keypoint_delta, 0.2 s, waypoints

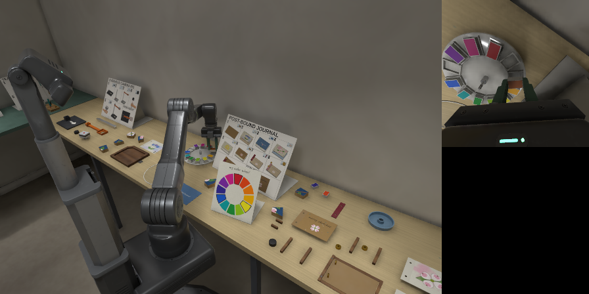R -111 875 1412, -1 99 -14, 99 -1 -13, 31. Base. Camera 928, -4 53 85, 100 7 0

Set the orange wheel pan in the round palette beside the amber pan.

R501500499509500499490500502 B500500500
